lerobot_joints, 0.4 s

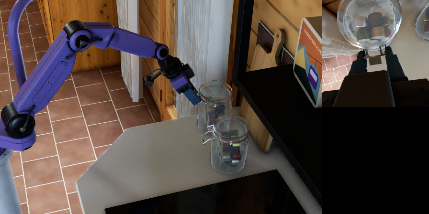R joints -13 -43 38 84 -18 29 31, 473 462 133, 41 33 -85, 62 -79 0, 38. Camera 1033 -802 1173, -37 69 -62, 88 47 0
{"j1.pos": -12.6, "j2.pos": -42.5, "j3.pos": 37.6, "j4.pos": 84.2, "j5.pos": -18.5, "j6.pos": 28.5, "j7.pos": 31.0, "grip.pos": 41}

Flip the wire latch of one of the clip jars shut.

{"j1.pos": -15.8, "j2.pos": -37.5, "j3.pos": 41.9, "j4.pos": 72.5, "j5.pos": -7.9, "j6.pos": 44.3, "j7.pos": 19.7, "grip.pos": 58}
